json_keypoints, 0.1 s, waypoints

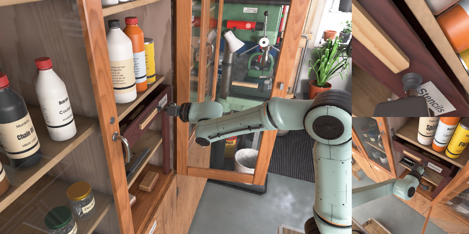R 873 -226 1401, 100 0 -7, 6 -39 92, 0. Camera 523 510 1856, 30 -80 -52, -94 -35 0
{"arm": {"points": [753.8, -226.1, 1409.4, 872.9, -222.0, 1392.2, 874.1, -229.8, 1410.6]}}

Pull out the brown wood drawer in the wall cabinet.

{"arm": {"points": [711.5, -225.9, 1411.8, 830.4, -221.7, 1393.4, 831.8, -229.6, 1411.7]}}
